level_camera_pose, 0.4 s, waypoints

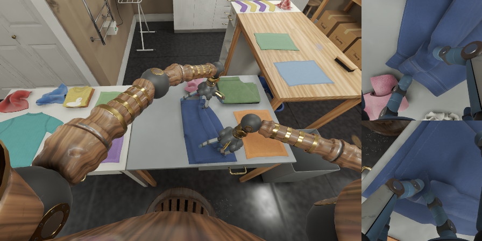R 222 816 320, -26 97 -1, -4 0 100, 0, tips 0 -8 178, 116 0 177, 0 12 178, -115 0 177. L 146 822 658, -17 99 -1, 8 1 -100, 61, tips 0 40 179, 146 0 157, 0 -40 179, -146 0 157. Base. Head 5 58. Camera 1672, 0 85 53, 100 0 0
R555704330474597499496500600000t500500500i500500500m500500500r500500500 L537705414483599499508501400061t500500500i500500500m500500500r500500500 B500500500 E500500

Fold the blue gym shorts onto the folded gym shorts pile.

R556704330474597499496500600000t500532475m500457463r499500500 L539703414487599499507500400061m500499500
